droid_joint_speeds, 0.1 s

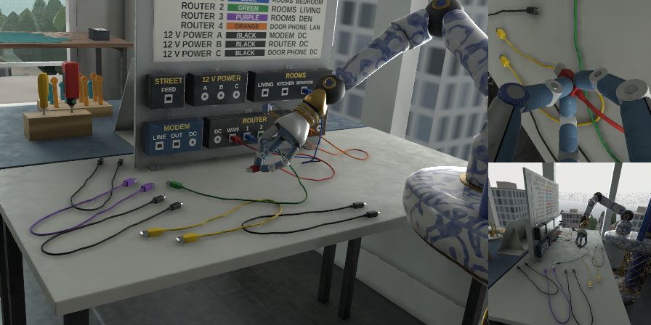R joints 15 60 59 114 -21 10 124, 413 390 889, -4 72 -70, 5 -69 -72, 7, tips 0 -5 144, 13 6 145, -13 5 146. Torso joints 539. Base. Camera -709 979 1315, 85 -41 -32, -41 -91 7

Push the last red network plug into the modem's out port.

[-0.02, -0.07, -0.03, 0.05, 0.02, -0.07, 0.04, 1.00, 0.000, 0.000, 0.000, 0.000, 0.000, 0.000, 0.000, 0.000, 0.000, 0.000, 0.000, 0.000, 0.00]
